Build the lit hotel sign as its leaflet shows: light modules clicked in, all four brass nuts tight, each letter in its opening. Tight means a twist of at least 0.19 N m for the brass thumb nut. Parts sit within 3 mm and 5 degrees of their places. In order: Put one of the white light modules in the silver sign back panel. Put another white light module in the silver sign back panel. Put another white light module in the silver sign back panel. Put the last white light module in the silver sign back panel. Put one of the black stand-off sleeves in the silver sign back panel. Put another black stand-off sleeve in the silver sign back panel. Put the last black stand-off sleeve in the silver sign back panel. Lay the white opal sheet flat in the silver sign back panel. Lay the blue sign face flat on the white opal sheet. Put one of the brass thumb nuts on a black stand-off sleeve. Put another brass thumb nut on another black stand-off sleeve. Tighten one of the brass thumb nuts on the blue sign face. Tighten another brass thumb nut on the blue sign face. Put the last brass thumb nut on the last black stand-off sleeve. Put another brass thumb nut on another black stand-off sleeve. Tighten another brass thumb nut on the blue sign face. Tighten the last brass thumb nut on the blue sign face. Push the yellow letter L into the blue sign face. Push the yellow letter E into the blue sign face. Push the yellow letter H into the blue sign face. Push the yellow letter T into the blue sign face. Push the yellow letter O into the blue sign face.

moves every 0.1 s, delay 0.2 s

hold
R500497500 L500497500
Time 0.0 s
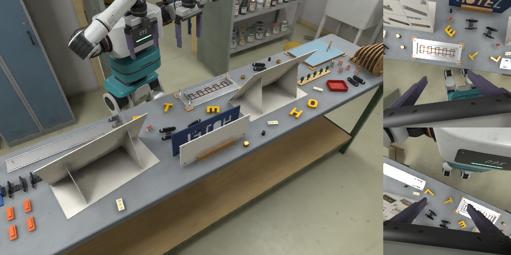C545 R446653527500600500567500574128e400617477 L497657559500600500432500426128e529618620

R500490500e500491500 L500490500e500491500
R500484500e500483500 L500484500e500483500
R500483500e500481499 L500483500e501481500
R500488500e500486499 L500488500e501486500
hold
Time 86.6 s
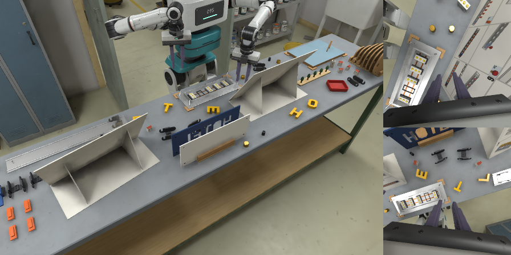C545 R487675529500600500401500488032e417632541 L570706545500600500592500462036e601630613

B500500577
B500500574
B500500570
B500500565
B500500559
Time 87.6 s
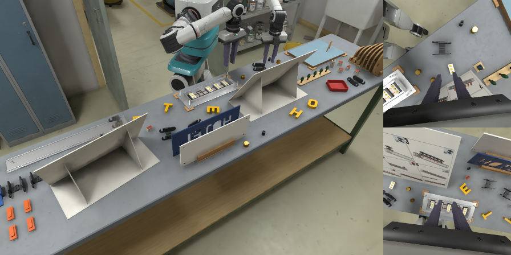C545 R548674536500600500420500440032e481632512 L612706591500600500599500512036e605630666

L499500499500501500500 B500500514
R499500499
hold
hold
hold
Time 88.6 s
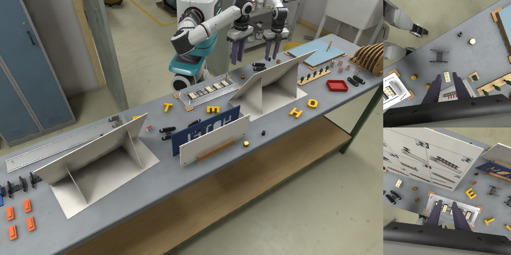C545 R556674539501600499424501434032e491632511 L616706598500600500598500519036e603630672

R524475467496500492500 L501517485500497499500
R526473462495500492500 L501515491500498500500
R526473458495500493500 L501510496
R526476454495501495500
R525485451496501497500e514488503
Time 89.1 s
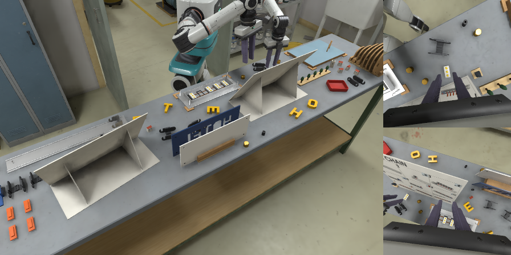C545 R568662523515599495425508434032e493630511 L617714590500600501597500525036e600637662

R523496450497501499500
R520512452498501501500
R516528457500500504500
R512539462502500505500
R509545468503500505500
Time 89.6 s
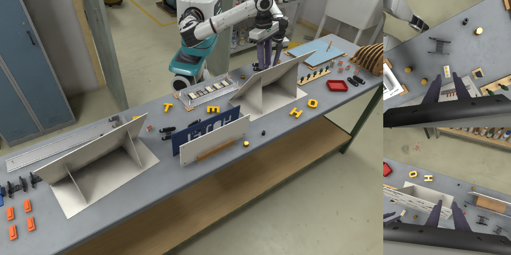C545 R581657497518598491425508435032e502625512 L617715590500600500597500525036e599637662

R506549472503500506500
R505551475503499506500
R504552477503499505500
R503552479502500504500
R502547482501501504500
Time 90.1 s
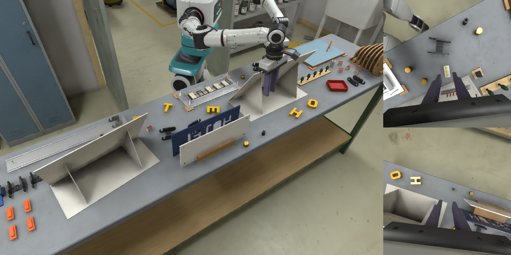C545 R585680480507600497425504434032e514629513 L617714590500600500597500525036e599637662

R501541485500500503500
R501533488500500502500
R501524491
R501513495
hold
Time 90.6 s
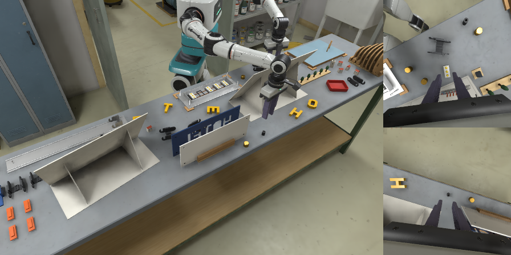C545 R586704471500600500424501434032e525638515 L617715590500600500597500525036e599637662

hold
hold
R500509499500500501500 L500509500
R500518499 L500519500
R500526498 L500527500
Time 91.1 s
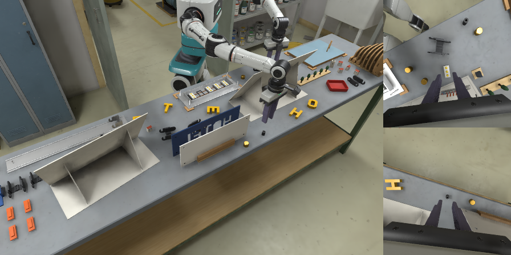C545 R586707470501600500424501435032e526639515 L617715590500600500597500525036e599637662

R500530498 L500528499
R500531499e502510501 L499524500e498509498
R500529500e501505500 L500518500e499509499
R500523499e502509501 L500510500e501506500
R501517499 L500505500500499500464e500504500
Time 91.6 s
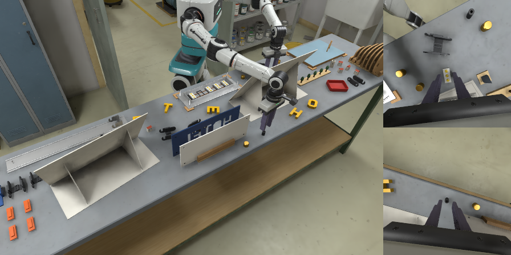C545 R586721469499600500424500435032e528645516 L617727590500600500597500525036e599643661

R500510500
R500503500
hold
hold
R501500500500500500468
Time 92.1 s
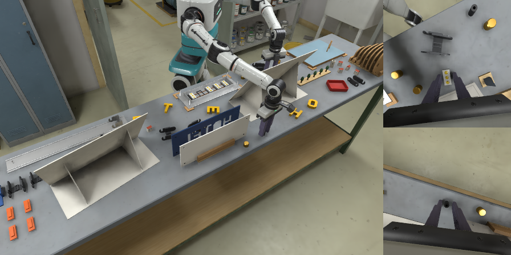C545 R586729469500600500424500435032e530648517 L617730590500600500597500525030e599646660

R500500500
hold
hold
hold
hold
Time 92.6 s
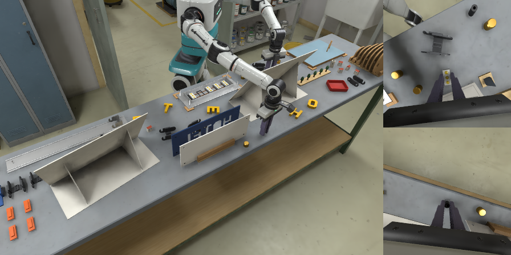C545 R586729469500600500424500435015e530648517 L617730590500600500597500525021e599646660

R500491500 L500490500
R500480500 L500479500
R500470500 L500469500500502500500
R500464501 L499465501500506500500
R502458504500497499500 L494466508500519500500
R503454509500493498500 L487471516500532500500
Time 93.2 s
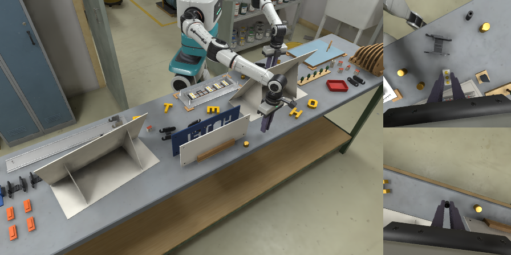C545 R586721469500600500424500435015e528645516 L617722590500600500597500524021e600641661

R505452515499489496500 L483479522500540500500
R507453519498485495500 L481487524501542501500
R507455522497483494500 L481493525501543501500
R507456523497483494500 L482495524501543501500
R506456523496484494500 L482497524501543501500
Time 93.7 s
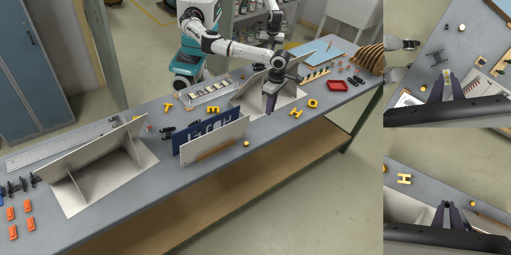C545 R589696475506600498436502423015e520634514 L610708598501600500594499467021e604632673

R506456524495484494500 L481498523501543501500
R506457526493484494500 L481499524500543500500e505497522
R505458527492483494500 L481499525500541500500
R504460529492483494500 L481499524501536501500
R503463532492482495500 L483500522501530501500
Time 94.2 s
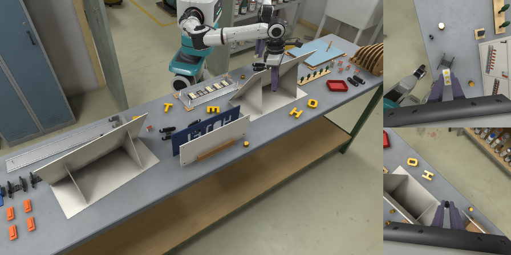C545 R592672488519598492463499407015e510628512 L600707611501600499540499408021e608631686

R502468536491481496500 L486500518501523500500
R500475540491480497500e492491502 L489500514501516500500
R497487544492479500500 L494500508501509501500
R495498547493478502500
R495510547494479504500 L500500500500500500500
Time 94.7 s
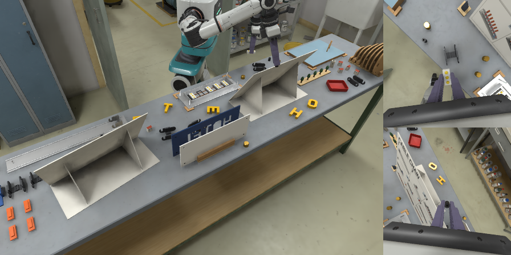C545 R593653506532593484496484401015e504624513 L591706622501600500489500401021e609631694

R493520545496480506500
R492526543497481508500
R491530542498481508500
R491533540499482509500
R490535538500484509500e510500501
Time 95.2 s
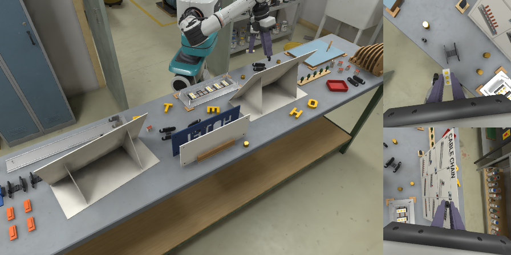C545 R590659531531594485535474410015e505624513 L591706623500600500487500401021e609631695

R490536537500484509500e512501501
R490537536500484508500e515502502
R489538535501485508500e517503503
R489538534502486509500e519504503
R489538533503486509500e521506504
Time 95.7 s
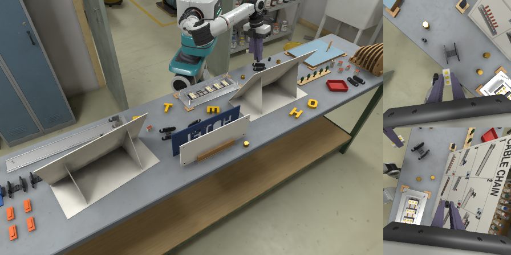C545 R584679552519598491565481427015e512625514 L591706623500600500487500401021e609631695

R489537532503486508500
R490533529502488506500
R491528525502490505500
R492523520502492505500
R494518515502494504500
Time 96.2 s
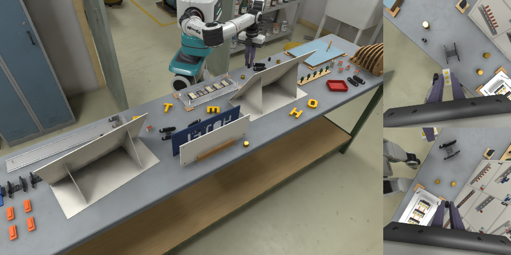C545 R579699569505600497584494445015e524628516 L591706623500600500487500401021e609631695

R497509508
R499502503501499500500
R500500500
hold
hold
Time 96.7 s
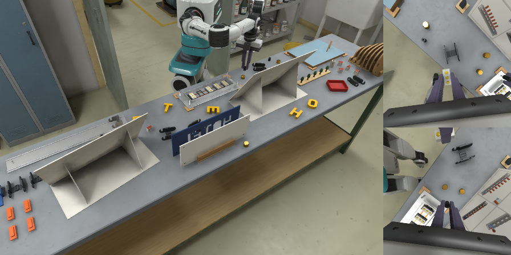C545 R576706576500600500588500453015e529630518 L591706623500600500487500401021e609631695

hold
B497500498
B489500493
B477500485
B464501477
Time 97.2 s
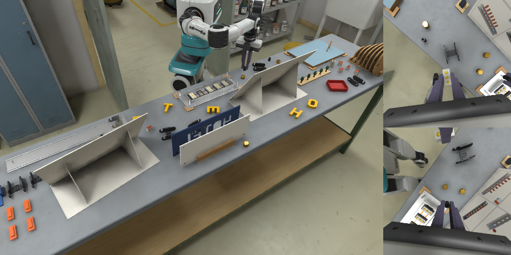C545 R575707576500600500588500453015e528630518 L590707623500600500486500401021e609631695

L498499500 B453501471
R498499500 B445502466
B440502462
B437502459
B436502459
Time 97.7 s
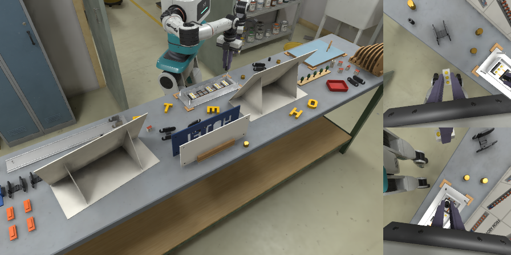C545 R545707577500600500583500444015e497630523 L565707622500600500476500403021e594631692

L500500499 B438503460
L500500500 B442503463
B449502467
B458501473
B469500480
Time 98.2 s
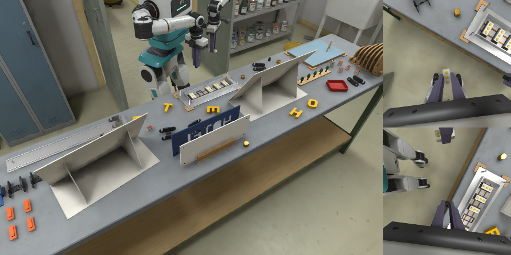C545 R503706584501600500574500432015e447630538 L529706626500600500462500407021e568631690

B480500487
R502501500 B493500494
B504500492
B515500482
B524499467
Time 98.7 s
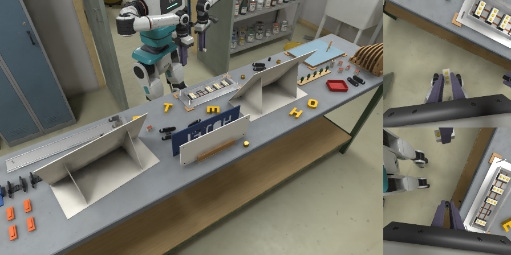C545 R488706588501600500570500428015e425630547 L516706628501600500457500410021e556631691

B533498454
R499500498 B540498444
B546498436
L500500499 B551497430
B553496426
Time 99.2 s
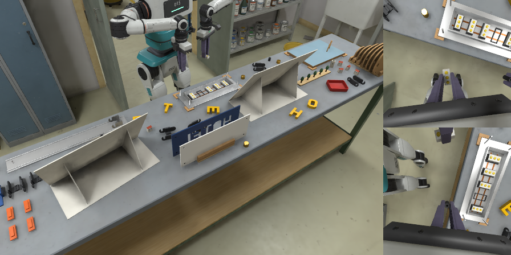C545 R486706571500600500558500418015e419630542 L520706606500600500443500418021e568631666

B553496426
B552496428
B549497433
B543498440
B536498449
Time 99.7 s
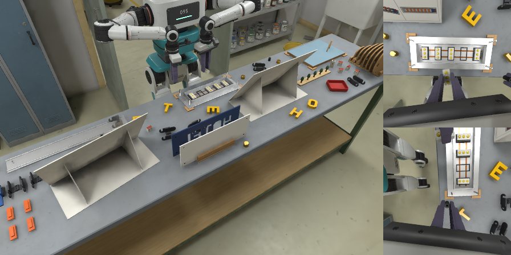C545 R475706543500600500533500406015e403630533 L518706567500600500423500436021e580631613

B528499461
R500500501 B519499474
L501500501 B509500487
R501499501
hold
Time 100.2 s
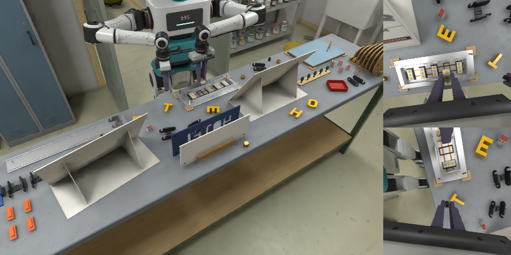C545 R467707529500600500518500402015e392630530 L512707546500600500414500449021e580631578

hold
hold
L500510499
L501520500
L501528500
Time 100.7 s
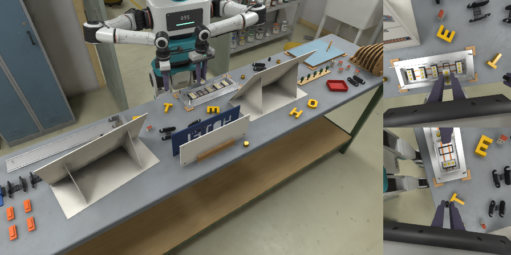C545 R467706529500600500518500402015e392630530 L512707546500600500414500449021e581631577

L500530499
L500528500
L500521500
L500511500
hold
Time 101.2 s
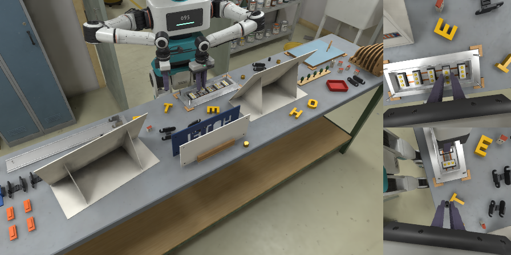C545 R467706529500600500518500402015e392630530 L513722546500600500414500449021e580638575

hold
hold
L501504500
L501508500500499500500
L501510500
L500510500
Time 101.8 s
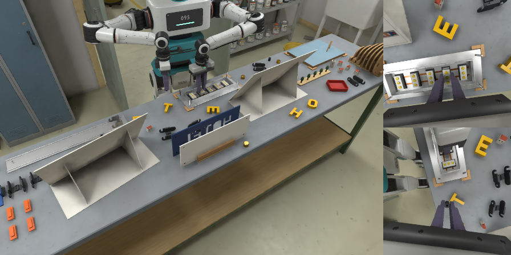C545 R467706529500600500518500402015e392630530 L513724546500600500414500449021e580640575

L500509500
L500508500
hold
hold
hold
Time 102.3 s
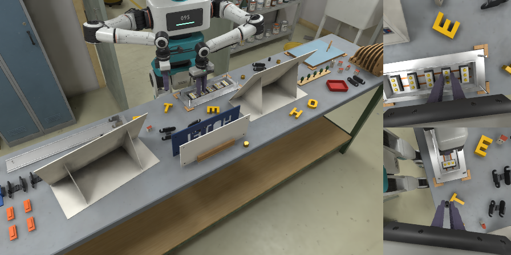C545 R467706529500600500518500402015e392630530 L513728546500600500414500448021e580643575

L500503500500500500515
L500501500500500500511
hold
hold
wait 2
L500499500
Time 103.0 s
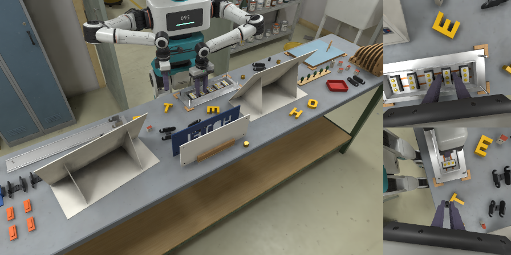C545 R467706529500600500518500402015e392630530 L513728546500600500415500448036e580643575

L500498500
L500489500
L500478500
L501468499500498500500
L503463496500492500500
